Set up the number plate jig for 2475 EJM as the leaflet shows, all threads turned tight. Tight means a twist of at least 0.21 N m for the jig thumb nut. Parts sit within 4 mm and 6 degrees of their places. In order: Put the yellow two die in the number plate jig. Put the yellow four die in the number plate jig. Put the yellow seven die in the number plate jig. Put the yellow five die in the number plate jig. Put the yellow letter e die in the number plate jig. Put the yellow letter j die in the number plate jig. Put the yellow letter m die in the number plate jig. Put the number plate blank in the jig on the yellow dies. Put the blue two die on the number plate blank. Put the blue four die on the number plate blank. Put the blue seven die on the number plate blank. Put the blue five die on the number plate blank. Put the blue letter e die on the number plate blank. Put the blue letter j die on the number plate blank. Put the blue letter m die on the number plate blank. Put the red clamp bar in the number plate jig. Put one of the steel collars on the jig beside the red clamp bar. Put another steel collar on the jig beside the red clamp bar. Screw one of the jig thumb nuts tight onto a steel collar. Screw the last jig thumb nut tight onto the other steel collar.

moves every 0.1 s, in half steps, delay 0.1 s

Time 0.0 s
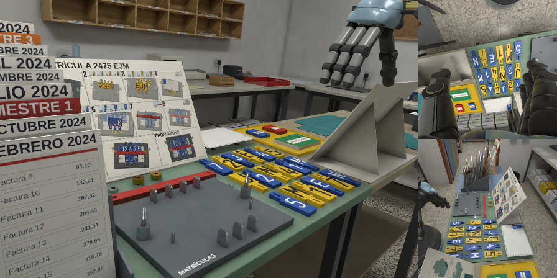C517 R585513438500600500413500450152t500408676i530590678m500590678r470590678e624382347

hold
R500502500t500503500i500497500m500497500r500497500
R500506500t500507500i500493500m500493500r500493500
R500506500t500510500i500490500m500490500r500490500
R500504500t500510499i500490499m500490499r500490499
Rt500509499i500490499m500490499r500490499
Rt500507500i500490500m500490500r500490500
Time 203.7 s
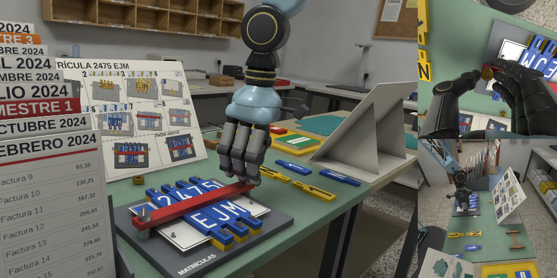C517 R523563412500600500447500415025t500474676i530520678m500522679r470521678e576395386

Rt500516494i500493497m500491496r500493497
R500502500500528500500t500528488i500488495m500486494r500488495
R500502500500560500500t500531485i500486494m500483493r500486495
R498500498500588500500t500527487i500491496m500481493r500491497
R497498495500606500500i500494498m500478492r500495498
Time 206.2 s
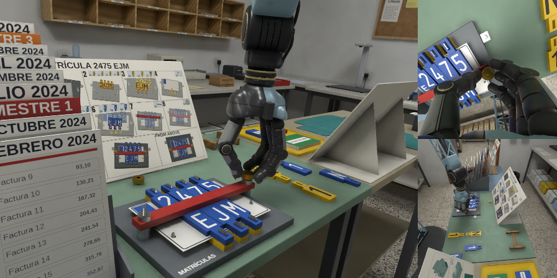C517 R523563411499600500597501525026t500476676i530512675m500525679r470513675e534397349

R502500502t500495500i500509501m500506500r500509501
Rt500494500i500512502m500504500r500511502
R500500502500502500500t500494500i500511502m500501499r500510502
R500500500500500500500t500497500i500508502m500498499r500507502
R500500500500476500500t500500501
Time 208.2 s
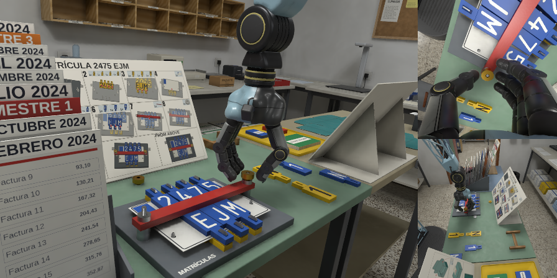C517 R523563412500600500400500506034t500471676i530526678m500528678r470527678e563392374

R500500500500390500500
R500500500498390500500t500501500i500499500m500499500r500499500
R500500500498400500500t500504500i500496500m500496500r500495500
R502500500500416502500t500508500i500492500m500492500r500492500
R500500498500446502500t500510500i500490500m500490500r500490500
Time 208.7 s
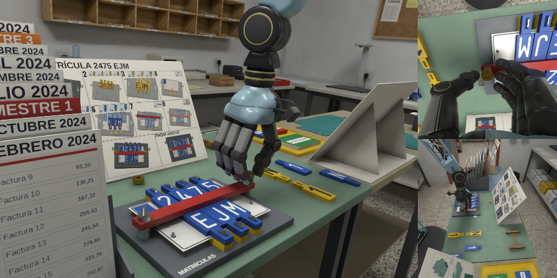C517 R523563412500600500431500428025t500475676i530521678m500523678r470522678e573394383

R500500498500478500500t500511500i500494500m500489500r500494500
R498500500500496500500t500508497i500498499m500496498r500498499
R498502500500502500500t500519491i500494496m500490495r500494496
R500502500500526500500t500529484i500488494m500483492r500488494
R498500498500556500500
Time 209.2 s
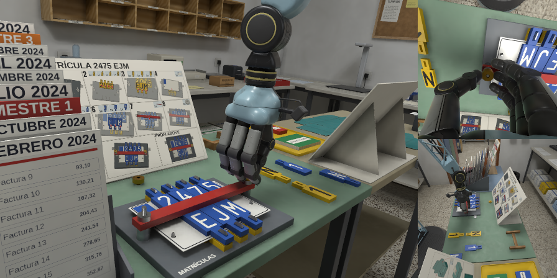C517 R523564412500600500430500429021t500480675i530512675m500524678r470512675e573394383

R497498495500582500500t500527487i500491497m500478492r500491497
R495500497500600500500i500496499m500477492
R492502498500608500500t500523490m500476492
R492502500502610500500m500474490r500499500
R491502502502610500500
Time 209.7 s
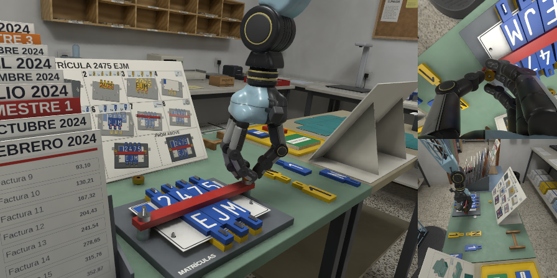C517 R524563411500600500401500514018t500484673i530504672m500525679r470503672e565392376

R491502502502610500500
R493502505502612500500
R493502505502612500500
R494502507502612500500t500521490
R496502507502610500500
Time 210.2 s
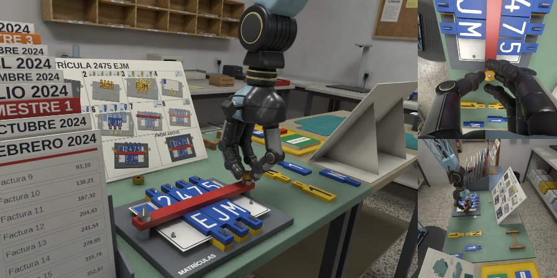C517 R523563410500600499446501584018t500484673i530504672m500525679r470503672e554392367

R496502507502610500500
R496504507502612500500t500518492
R499508504502602498500t500518491i500499500m500479493r500499500
R497510503502588498500t500519491
R493510505502556500500
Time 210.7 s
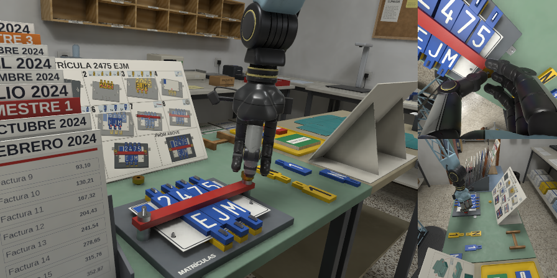C517 R523562411500600499531501595006t500489671i530503672m500519676r470503672e545393358

R497510505502526500500t500516492i500501501m500485496r500501501
Rt500512494i500503502m500487497r500503502
R497512505
R497512505502506500500
R497512505502528500500t500508496i500503501m500490498r500503501
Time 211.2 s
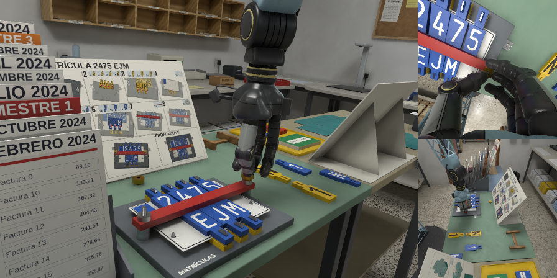C517 R523562411500600500541500591006t500489672i530505674m500519677r470505674e544393357

R497512505502556500500t500507497i500503501m500491498r500504501
R497512505502582500500
R497512505502598500500
R496514507502596500500t500507498i500502501
R498514508502584500500t500507497i500501501m500492499
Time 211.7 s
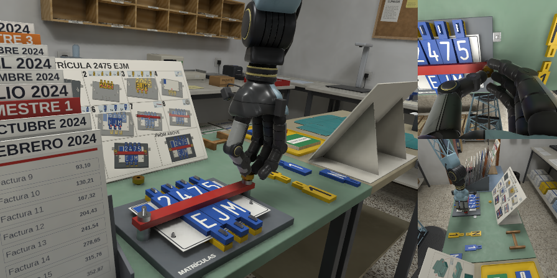C517 R523562411500600500591500542006t500488672i530509675m500518676r470509675e537395351

R499514506500556500500t500503499i500504501m500495500r500503501
R501514504500526500500t500493502i500511502m500502501r500511503
Rt500485504i500516503m500508502r500516504
Rt500483504i500514502m500510502r500515502
Rt500481505i500509501m500511502r500509501
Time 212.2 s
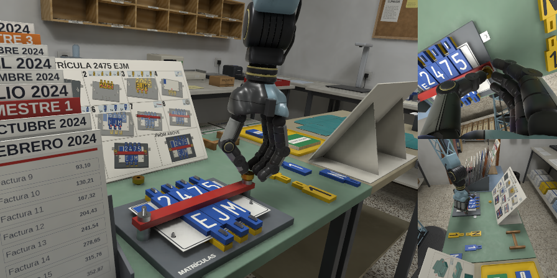C517 R523562411499600499597501526014t500485672i530523678m500523678r470523678e535397349

Rt500479505m500505500
Rt500477506m500501500
Rt500475506
Rt500476506
R498502502502502498500t500499501
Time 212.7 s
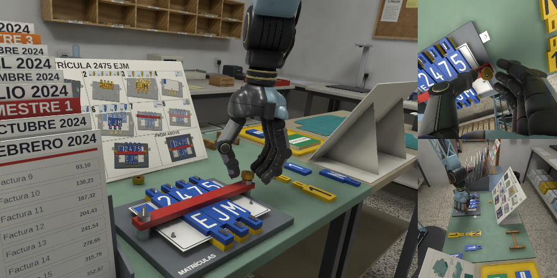C517 R523564412500600500597501526044t500460678i530527678m500527678r470526678e534398350

Rt500508499
Rt500511498
hold
R502498500t500502499i500502500m500502500r500503500
R502486500
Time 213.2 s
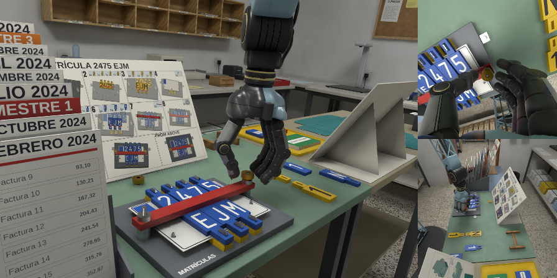C517 R523563412500600500597500525035t500470676i530528678m500528678r470528678e533398349

R498470502r500502500
R476460505
R448458511e483498465
R422476519498498500500e465518472
R404496523e454536485
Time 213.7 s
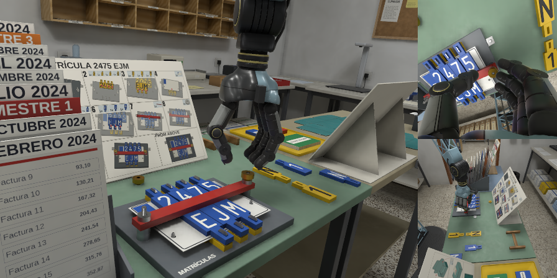C517 R514555414500600500597500525036t500469676i530529678m500529678r470529678e531397343

R398512526500496500500
R396520525
R396524524502496500500
R396526524500496500500
R398526524500496502500
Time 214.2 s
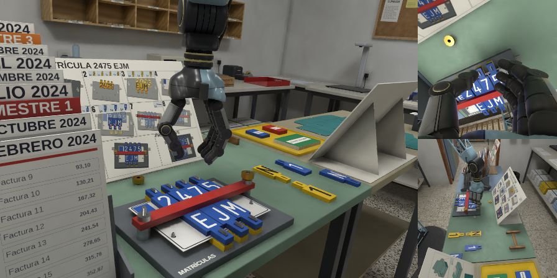C517 R487559420501600500596499528036t500469676i530529678m500529678r470529678e518411342

R400528524502496502500
R407528522502496502500
R416530520
R437530516
R459530511
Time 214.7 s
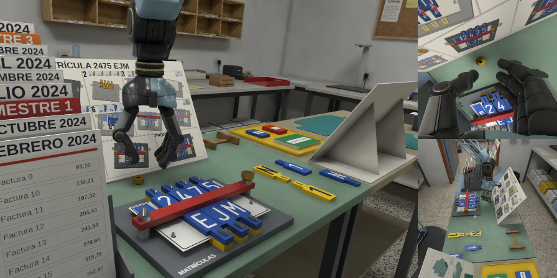C517 R464567425501600500595499531036t500469676i530529678m500529678r470529678e509427346

R481520504
R493508503
hold
hold
R504514499500498502500
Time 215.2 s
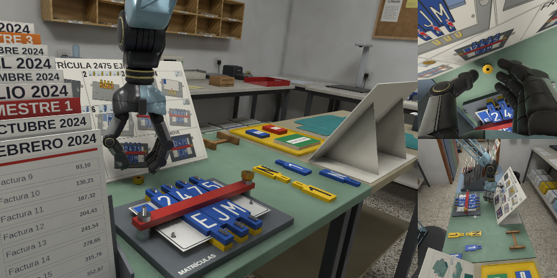C517 R462569426500600500595500531036t500469676i530529678m500529678r470529678e508430347

R504528499
R504534501
R500528500
R502520500
R502514500
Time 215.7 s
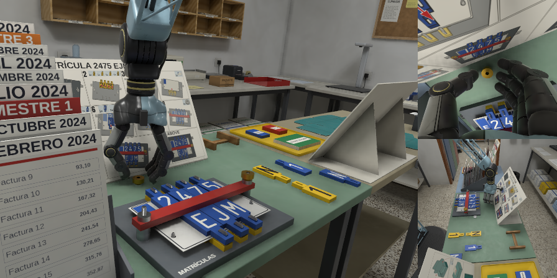C517 R462577426499600500595501531036t500469676i530529678m500529678r470529678e507433349

R502510500
R500508500
hold
hold
Rt500501500i500498500m500499500r500498500
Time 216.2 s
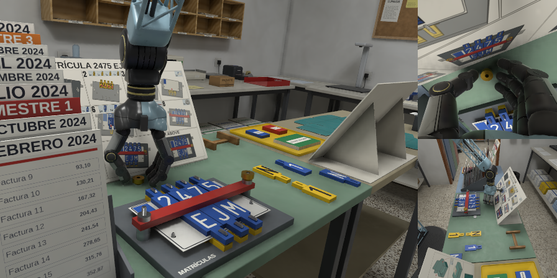C517 R462578426499600500595501531036t500469676i530529678m500529678r470529678e507434349

Rt500505500i500495500m500495500r500495500
Rt500508500i500492500m500492500r500491500
Ri500495500m500490500r500495500
Ri500495500m500495500r500495500
Rt500501500i500499500m500501500r500499500
Rt500511496i500495498m500495498r500494498
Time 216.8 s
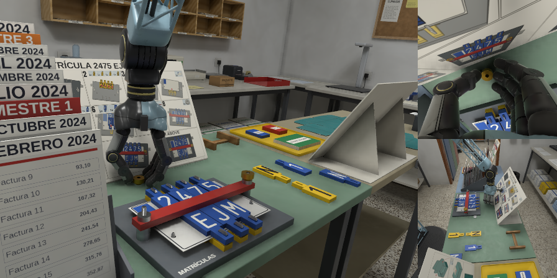C517 R462578426499600500595501531024t500475676i530521678m500523678r470521678e507434349

Rt500523490i500489496m500488495r500489496
Rt500530485i500485494m500482493r500485494
Rt500525488m500480493
Rt500520491i500493498m500473491r500492498
Rt500514495i500498500r500497500
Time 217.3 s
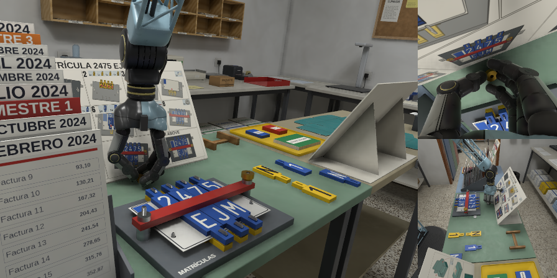C517 R462578426499600500595501531018t500489671i530506672m500530680r470506672e507434349

Rt500510497i500500501m500472491r500500501
R502498500t500506499i500503502m500476493r500503502
R502484498500498500500t500502500i500505503m500479494r500506503
R506468493500492500500t500500501i500506503m500482495r500507503
R513458478500468500500t500499500i500506502m500484495r500506502
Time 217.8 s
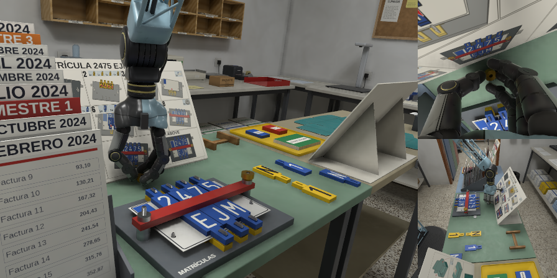C517 R463574425499600500593501535020t500482675i530511676m500526680r470511676e508432349

R523458464500442500500t500499501i500506502m500487496r500505502e528440486
R529466455500422500500t500499500m500490497r500504501e533438491
R529474453500414500500i500504501r500504501
R527480455498412500500
R522482456498412498500t500504498i500501500m500492497r500501500
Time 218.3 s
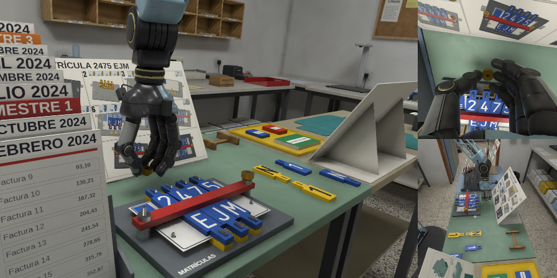C517 R470566414499600500547501588022t500477676i530517677m500522679r470516677e517416347

R520486457498412498500t500508497i500499499m500491497r500498499
R518486457498412500500t500511496i500497499m500489497r500497499
R517488461498412500500t500513495i500496499m500488496r500496499
R517488461500412500500t500514495i500495499m500487496r500496499
R514490458500412500500t500512496i500497499m500486495
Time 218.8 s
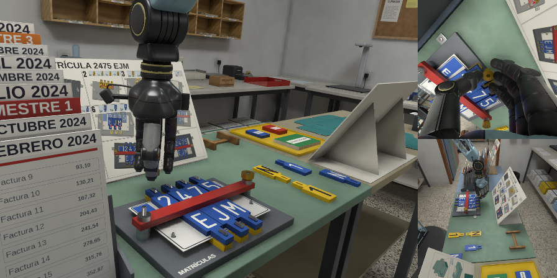C517 R474563403499600500470500595020t500480675i530512676m500524679r470512676e526406350

R513490460498414500500
R511488459498414498500t500508497i500501500m500487496r500501500
R509488461498412500500t500506498i500502501m500488496
R508490457498412500500t500504499r500502501
R509490459498412500500i500502501m500489496r500502501
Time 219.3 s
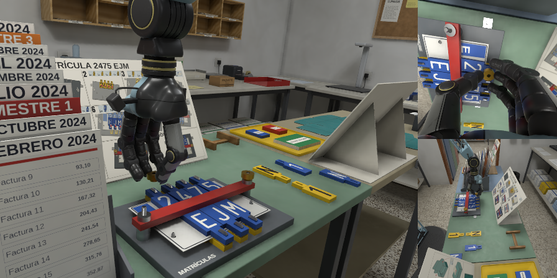C517 R477561394500600500415500553021t500480675i530513676m500524679r470512676e534400354

R507490459500412500500t500504499
R506488456500414500500t500504499i500502501m500490497
R504490454498414500500r500501500
R502490453498412500500e519486508
R499490451498412500500t500503498i500501500m500491497r500502500
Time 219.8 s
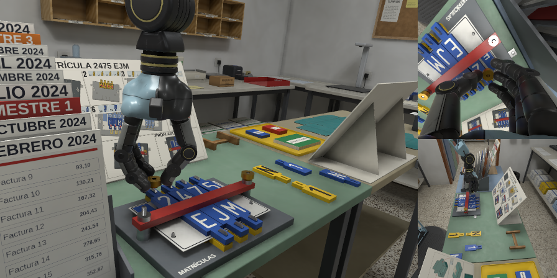C517 R478558382500600500403500477021t500478676i530515677m500523679r470514677e540396356

R498490446498414500500t500503499m500492498
R498492446498418500500i500501500
R495494448500424500500t500507498i500499500m500490497r500499500
R496502456500442500500t500511496i500498499m500488496r500497499
R495508466498462500500
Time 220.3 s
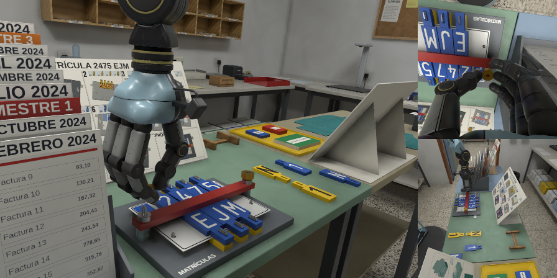C517 R477557369500600501439501420021t500478676i530515677m500522679r470514677e543394357

R498510483498480500500t500509497r500498500
Rm500489497
R500500498500500502500
Rt500508498
Rt500506498m500490497r500501500
